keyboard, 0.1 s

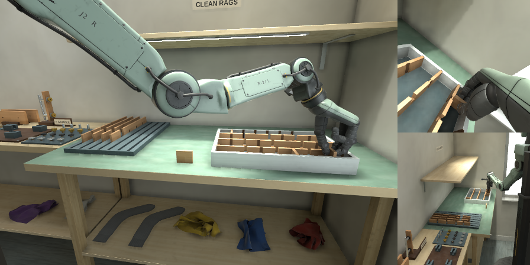R 398 230 583, 4 100 -1, 99 -4 -13, 4, tips 20 44 148, 30 67 150, 8 67 150, -13 46 71. Base. Camera 295, 0 28 96, 100 2 0

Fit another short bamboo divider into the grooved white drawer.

> f4 x4
